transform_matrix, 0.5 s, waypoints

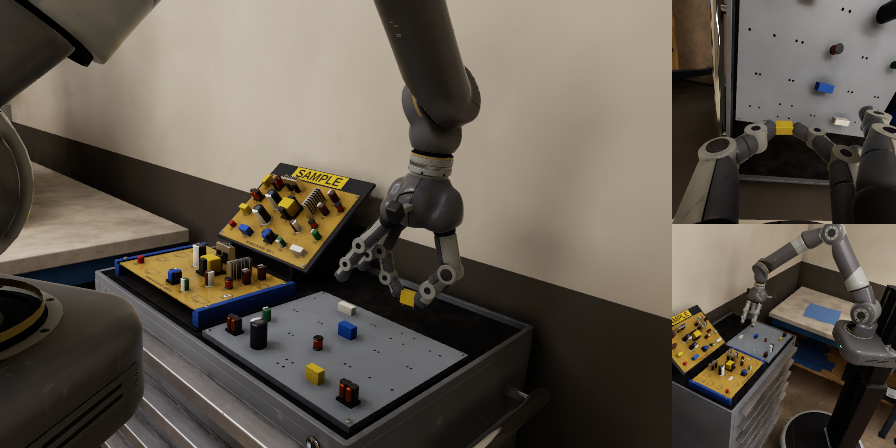R 565 -252 87, 3 6 -100, 36 93 7, 18, tips 0 -22 176, 30 104 172, 0 20 177, -30 106 171. Base. Camera -177 -329 378, 93 25 -26, 27 -96 5
matrix: -0.934 0.356 0.035 0.565 0.358 0.932 0.063 -0.252 -0.010 0.072 -0.997 0.087; gripper: 0.018; thumb: 0.000 -0.022 0.176; index: 0.030 0.104 0.172; middle: 0.000 0.020 0.177; ring: -0.030 0.106 0.171
base: 0.000 0.000 0.000

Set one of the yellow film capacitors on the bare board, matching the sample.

matrix: -1.000 -0.018 0.002 0.621 -0.018 0.997 0.075 -0.127 -0.003 0.075 -0.997 0.099; gripper: 0.004; thumb: 0.000 -0.010 0.172; index: 0.030 0.097 0.176; middle: 0.000 0.002 0.170; ring: -0.030 0.102 0.174
